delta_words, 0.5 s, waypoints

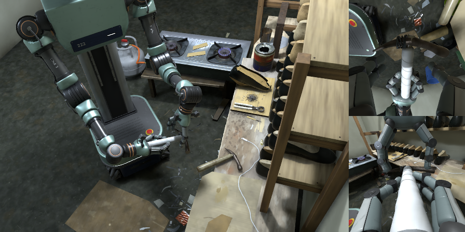R -151 1116 841, 87 26 42, 43 1 -90, 18, tips 0 -17 145, 12 20 146, -12 18 147. L -101 1108 863, -34 93 -15, 43 1 -90, 92, tips 0 55 146, 12 -53 147, -12 -53 147. Camera 1281, -7 75 66, 100 10 0

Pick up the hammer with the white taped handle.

R left 1 up 1 tipaway 0 close 15t500522489i500483494m500480492 L right 69 up 39 away 40 tipnear 7 cw 7 tipright 8 open 1t500501500i500500500m500500500
